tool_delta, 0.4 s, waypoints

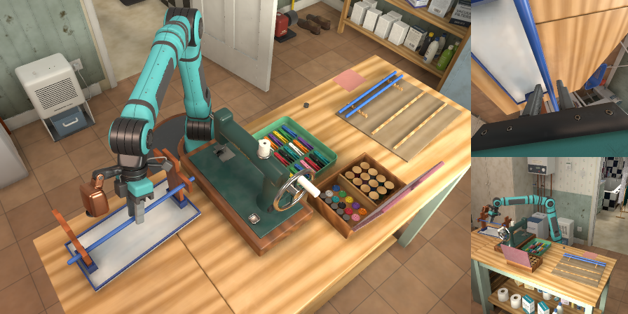R -253 833 497, -7 92 -38, 65 -24 -72, 28. Camera 996, 0 77 64, 100 0 0

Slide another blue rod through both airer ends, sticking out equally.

R502500481500500500500
